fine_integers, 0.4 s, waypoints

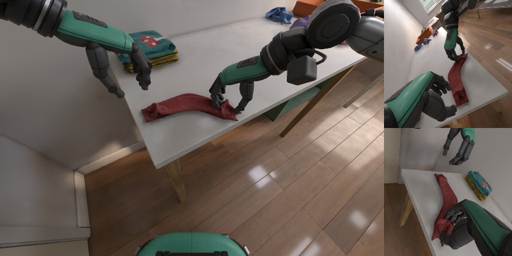R 511 -96 826, -1 0 -100, 45 89 -1, 36, tips 15 21 125, 21 72 126, 4 72 125, -13 73 122, -27 75 109. L 492 130 902, 0 -2 -100, -55 83 -1, 37, tips 15 -21 125, 21 -72 125, 4 -73 125, -12 -73 122, -28 -75 109. Base. Head 0 32. Camera 245 0 1088, 60 0 -80, 0 -100 0
51141,-9613,82565,-7252,-30477,94,3603,1485,2102,12463,2105,7203,12556,405,7207,12500,-1255,7292,12170,-2714,7462,10936,49219,13020,90169,9028,-30024,223,3666,1477,-2083,12455,2103,-7242,12500,407,-7257,12549,-1222,-7282,12160,-2789,-7510,10928,0,0,0,-14,5589

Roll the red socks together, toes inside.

51200,-9621,81998,-7256,-30473,94,3640,1499,2110,12465,2122,7244,12552,423,7249,12500,-1236,7247,12196,-2708,7479,10935,49242,13002,90139,9029,-30023,222,3685,1489,-2019,12448,2106,-7240,12498,425,-7287,12542,-1217,-7216,12177,-2792,-7493,10910,-6,-5,-2,-7,5588
